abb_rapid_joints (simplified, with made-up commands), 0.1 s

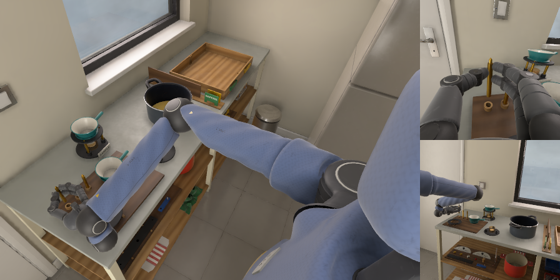R joints 77 12 -112 101 -68 -105 -89, 855 61 987, 100 -4 -4, -4 -100 0, 5, tips 0 -14 176, 15 13 178, -15 13 178. Torso joints 786. Base. Camera 178 181 1825, 36 -59 -72, -80 -59 8
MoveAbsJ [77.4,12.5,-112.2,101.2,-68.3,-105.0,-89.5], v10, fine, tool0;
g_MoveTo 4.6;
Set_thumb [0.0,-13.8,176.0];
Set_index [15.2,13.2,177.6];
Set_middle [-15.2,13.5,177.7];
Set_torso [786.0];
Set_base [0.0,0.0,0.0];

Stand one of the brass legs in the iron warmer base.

MoveAbsJ [74.1,15.8,-102.5,104.3,-67.0,-108.0,-99.5], v400, fine, tool0;
g_MoveTo 0.0;
Set_thumb [0.0,12.3,162.1];
Set_index [15.2,-6.4,168.6];
Set_middle [-15.2,-7.4,167.9];
